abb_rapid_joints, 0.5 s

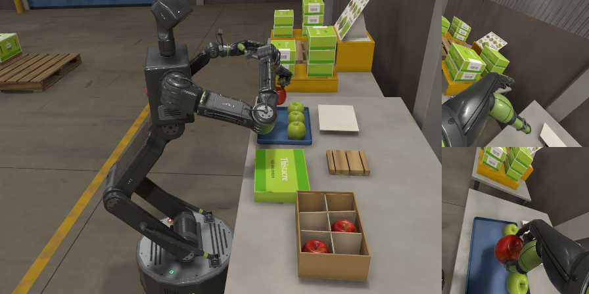R joints 71 17 -54 106 58 -91 29, 466 27 1020, 0 1 -100, 72 69 0, 40, tips 15 9 124, 15 84 125, 6 44 63, -10 41 57, -22 41 51. L joints -17 43 40 131 49 -41 83, 449 399 1089, 79 -58 -22, -61 -77 -18, 96, tips 15 12 123, 21 -106 124, 4 -106 125, -13 -107 122, -28 -104 102. Torso joints 391. Base. Camera 77 -1564 1693, 7 86 -50, 99 -11 -5
T_ROB_R: MoveAbsJ [70.6,17.4,-53.8,106.2,57.9,-91.1,29.2], vmax, fine, tool0;
T_ROB_R: g_MoveTo 40.1;
T_ROB_R: Set_thumb [14.9,9.1,124.2];
T_ROB_R: Set_index [14.7,84.3,125.3];
T_ROB_R: Set_middle [6.0,44.3,63.4];
T_ROB_R: Set_ring [-9.6,41.3,57.0];
T_ROB_R: Set_little [-21.6,41.1,51.2];
T_ROB_L: MoveAbsJ [-17.4,43.3,39.7,131.1,48.8,-41.1,82.8], vmax, fine, tool0;
T_ROB_L: g_MoveTo 96.0;
T_ROB_L: Set_thumb [15.0,12.0,123.1];
T_ROB_L: Set_index [21.1,-105.7,124.2];
T_ROB_L: Set_middle [4.0,-106.2,125.3];
T_ROB_L: Set_ring [-12.6,-106.9,121.6];
T_ROB_L: Set_little [-28.1,-104.4,102.2];
Set_torso [391.5];
Set_base [0.0,0.0,0.0];

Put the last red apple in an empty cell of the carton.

T_ROB_R: MoveAbsJ [64.9,37.1,-44.1,116.3,67.5,-91.1,22.5], vmax, fine, tool0;
T_ROB_R: g_MoveTo 25.2;
T_ROB_R: Set_thumb [15.3,28.1,122.2];
T_ROB_R: Set_index [16.2,65.7,123.3];
T_ROB_R: Set_middle [6.0,45.0,63.0];
T_ROB_R: Set_ring [-10.6,42.7,55.8];
T_ROB_R: Set_little [-21.6,42.2,51.0];
T_ROB_L: MoveAbsJ [-17.5,43.4,39.8,130.8,49.1,-41.0,82.7], vmax, fine, tool0;
T_ROB_L: Set_ring [-12.6,-106.9,121.5];
Set_base [-0.2,-0.1,0.0];
